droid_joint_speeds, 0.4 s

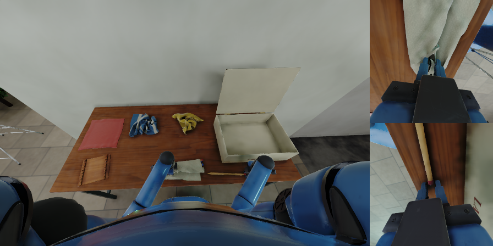R joints 43 -10 106 0 -97 -129, 295 -416 17, 0 0 -100, 100 -6 0, 22. L joints -28 -11 109 0 -98 -61, 336 78 26, 1 0 -100, -100 0 -1, 19. Torso joints 740. Base. Camera 103 -3 858, 60 -3 -80, -4 -100 0

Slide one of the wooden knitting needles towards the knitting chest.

[0.00, 0.00, 0.10, 0.00, -0.10, 0.00, 0.77, 0.00, 0.00, 0.00, 0.00, 0.00, 0.00, 0.79, 0.000, 0.000, 0.000, 0.000]
